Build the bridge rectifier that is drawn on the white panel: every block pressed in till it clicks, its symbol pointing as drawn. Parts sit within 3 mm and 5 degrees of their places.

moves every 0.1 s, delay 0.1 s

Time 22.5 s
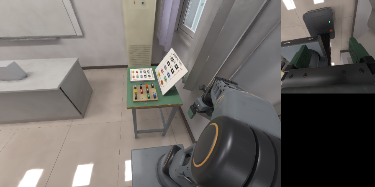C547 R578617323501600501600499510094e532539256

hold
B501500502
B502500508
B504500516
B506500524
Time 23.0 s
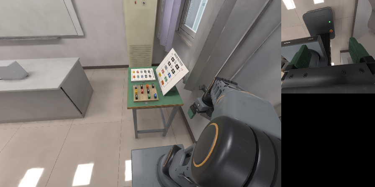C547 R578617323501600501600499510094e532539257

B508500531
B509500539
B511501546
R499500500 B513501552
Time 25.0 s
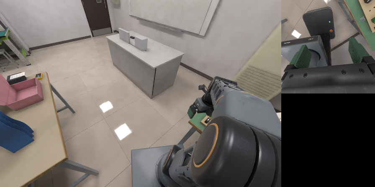C547 R578617323501600501600499510094e532539256

B516501564
B515501560
B514501555
B513501549
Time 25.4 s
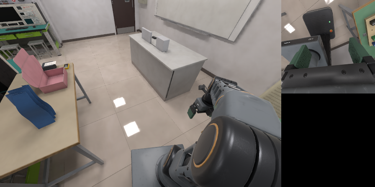C547 R578617323501600501600499510094e532539256

B511501542
B509501535
B507501527
B505501520
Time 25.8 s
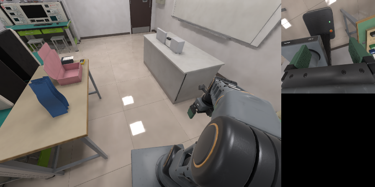C547 R578617323501600501600499510094e532539256

R501500500 B502501512
R501500499 B501501505
B504501499
B509501494
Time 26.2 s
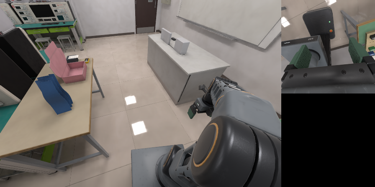C547 R578617323501600501600499510094e532539257

B516500487
B522500479
B528500473
B534499469
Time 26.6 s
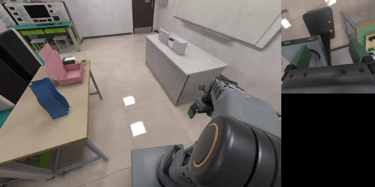C547 R578617323501600501600499510094e532539257

B540499463
B545498460
B550498456
R501500501 B554497454
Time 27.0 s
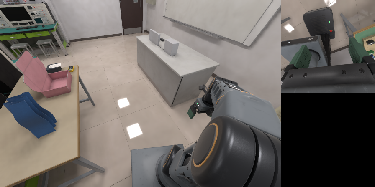C547 R578617323501600501600499510094e532539256

R501500500 B559497451
B563496448
B566496447
B569495446
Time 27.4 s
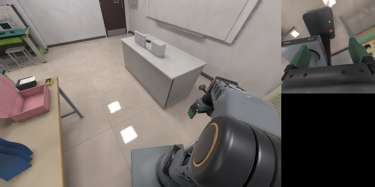C547 R578617322501600501600499510094e532539257

B572495446
B572495446
B574495447
B574495446
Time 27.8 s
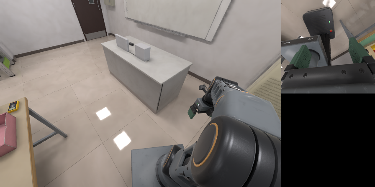C547 R578617323501600501600499510094e532539257

B575495446
B574495446
B573496448
B570496450
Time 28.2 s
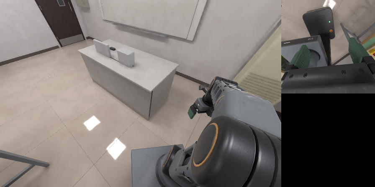C547 R578617322501600501600499510094e532539256

B568496450
B566496451
B563497455
B559497458
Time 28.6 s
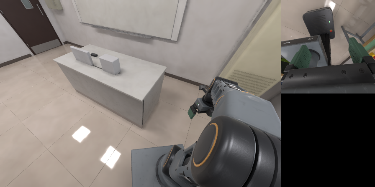C547 R578617322501600501600499510094e532539256

B554497460
B550497463
B545498468
B540498474
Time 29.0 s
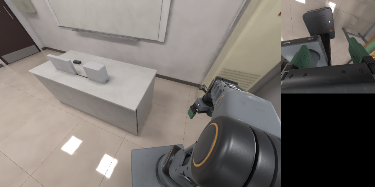C547 R578617322501600501600499510094e532539256

B534499478
B528499482
B522499487
B516499491
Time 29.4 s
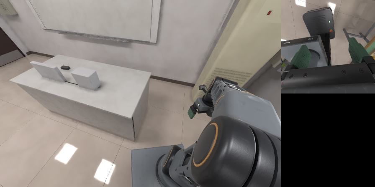C547 R578617322501600501600499510094e532539256

R499500500 B510499495
hold
B501499495
B501499489
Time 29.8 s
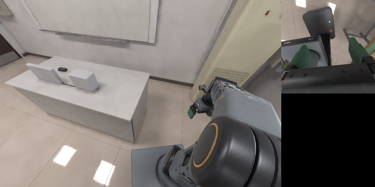C547 R578617323501600501600499510094e532539257

B503499481
B505499475
R501500500 B507499470
B508499466
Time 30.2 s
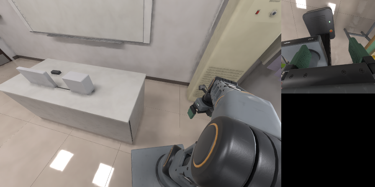C547 R578617323501600501600499510094e532539257

B509499461
B510499455
B511499449
B512499445
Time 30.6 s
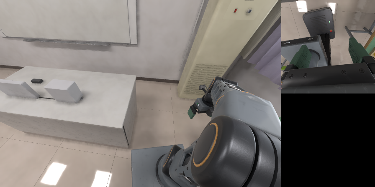C547 R578617323501600501600499510094e532539257

B513498440
B515498436
B515498433
B516498432
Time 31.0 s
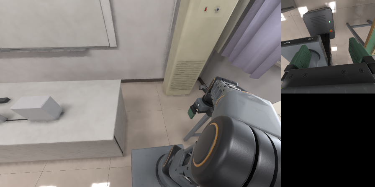C547 R578617322501600501600499510094e532539256

B517498426
R501500500 B517498424
B517498422
B518498420
